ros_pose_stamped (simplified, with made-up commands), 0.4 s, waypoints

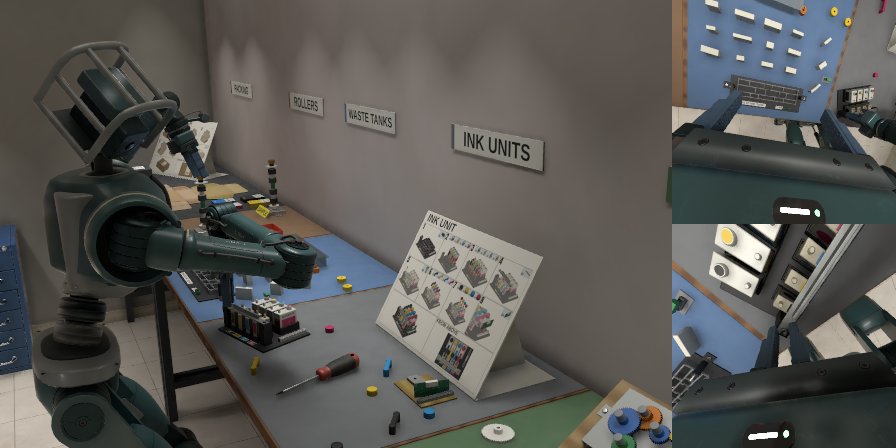R 278 23 74, -1 0 -100, -48 -88 0, 15. L 316 387 319, 33 -16 -93, -2 -99 16, 110. Base. Camera -112 -1585 703, 38 89 -27, 92 -40 -4
right_pose: {position: {x: 0.2783, y: 0.0233, z: 0.0744}, orientation: {x: -0.968, y: 0.250, z: 0.006, w: 0.001}}
right_gripper: {position: 0.0154}
left_pose: {position: {x: 0.3161, y: 0.3870, z: 0.3186}, orientation: {x: 0.983, y: 0.001, z: 0.165, w: 0.080}}
left_gripper: {position: 0.1100}
base: {forward: 0.0000, left: 0.0000, turn_left: 0.000}

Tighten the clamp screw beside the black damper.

right_pose: {position: {x: 0.2782, y: 0.0233, z: 0.0751}, orientation: {x: -0.982, y: -0.189, z: 0.002, w: 0.003}}
left_pose: {position: {x: 0.3163, y: 0.3871, z: 0.3188}, orientation: {x: 0.983, y: 0.001, z: 0.165, w: 0.080}}
base: {forward: 0.0001, left: 0.0000, turn_left: 0.000}
